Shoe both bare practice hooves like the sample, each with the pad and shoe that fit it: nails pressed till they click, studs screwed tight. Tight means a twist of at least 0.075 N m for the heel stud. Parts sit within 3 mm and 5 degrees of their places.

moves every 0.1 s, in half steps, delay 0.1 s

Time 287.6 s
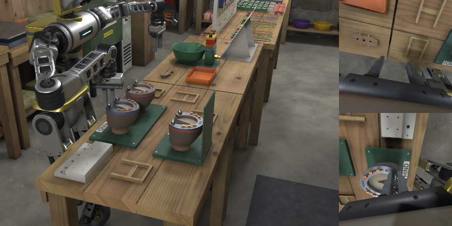C527 R449665597500600500401500510013e412626536 L491651736500600500467500406060e439612784

R500494500
hold
R500494500500500500500
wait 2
R500494500500500500510
hold
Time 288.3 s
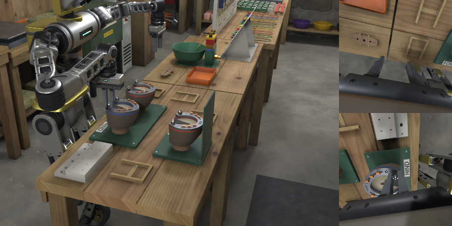C527 R448665597500600500402500521013e412626536 L491651736500600500466500406060e439612784

hold
hold
R500502500500482500500
R500506500500448500500
R500506500500418500500
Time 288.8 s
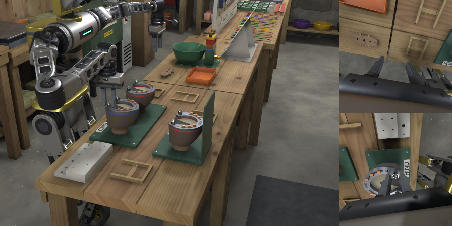C527 R449665597500600500400500503023e413626536 L491651736500600500466500406060e439612784

R500502500500400500500e499492498
R500500500500390500500
R500500500500386500500
R500500500500386500500
R500500500500386500500
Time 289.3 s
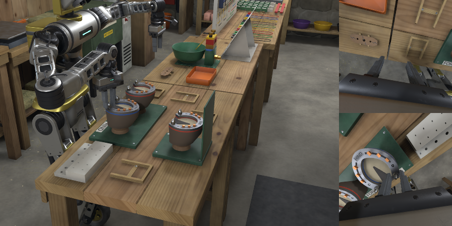C527 R449665597500600500446500416023e413625536 L491651736500600500466500406060e439612784

R500500500500386500500
R500500500502386499500
R500500500502386499500
R500500500500388500500e501490497
R500500500500388500500
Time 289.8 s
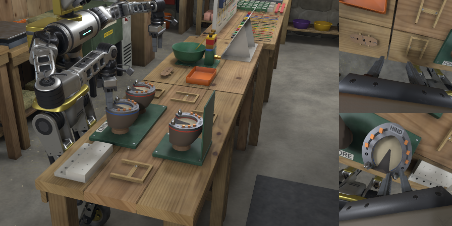C527 R449665597500600500550500413023e413624536 L491651736500600500466500406060e439612784

R500500500500386500500
R499500498500386500500
R500500500500386500500
R500500500500386500500
R500500500500386500500
